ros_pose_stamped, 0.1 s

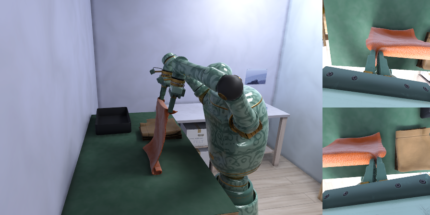R 446 -113 335, 21 0 -98, 13 -99 2, 5. L 446 116 336, 21 -1 -98, -14 -99 -2, 7. Base. Camera 685 1132 677, -18 -94 -30, -98 18 1
right_pose: {position: {x: 0.4458, y: -0.1125, z: 0.3350}, orientation: {x: 0.992, y: 0.068, z: 0.107, w: 0.005}}
right_gripper: {position: 0.0047}
left_pose: {position: {x: 0.4462, y: 0.1164, z: 0.3357}, orientation: {x: -0.992, y: 0.071, z: -0.108, w: 0.005}}
left_gripper: {position: 0.0066}
base: {forward: 0.0000, left: 0.0000, turn_left: 0.000}

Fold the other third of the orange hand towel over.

right_pose: {position: {x: 0.4603, y: -0.1158, z: 0.3621}, orientation: {x: 0.990, y: 0.046, z: 0.132, w: 0.009}}
right_gripper: {position: 0.0040}
left_pose: {position: {x: 0.4621, y: 0.1202, z: 0.3625}, orientation: {x: -0.990, y: 0.051, z: -0.134, w: 0.008}}
left_gripper: {position: 0.0050}
base: {forward: 0.0001, left: 0.0000, turn_left: 0.000}
